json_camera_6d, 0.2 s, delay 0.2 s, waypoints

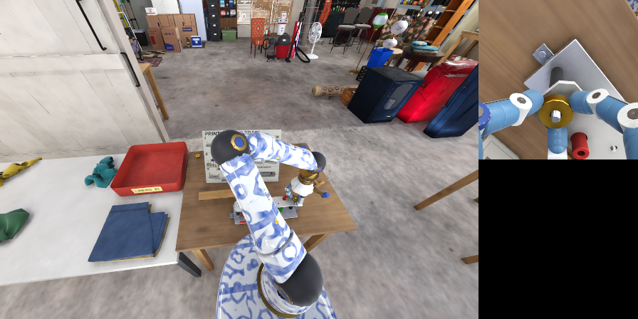R 260 179 738, 0 68 74, -90 32 -29, 26, tips 0 -23 146, 17 10 147, -18 10 146. Base. Camera 779, 0 -68 -73
{"arm": {"position": [0.260, 0.179, 0.738], "rotation": [0.432, 0.664, -0.610, -0.902, 0.318, -0.293], "gripper": 0.026, "thumb": [0.000, -0.023, 0.146], "index": [0.017, 0.010, 0.147], "middle": [-0.018, 0.010, 0.146]}, "base": [0.000, 0.000, 0.000]}

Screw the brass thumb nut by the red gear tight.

{"arm": {"position": [0.260, 0.172, 0.731], "rotation": [0.680, 0.538, -0.499, -0.734, 0.498, -0.462], "gripper": 0.034, "thumb": [0.000, -0.028, 0.146], "index": [0.021, 0.012, 0.146], "middle": [-0.023, 0.012, 0.146]}, "base": [0.001, 0.000, 0.000]}
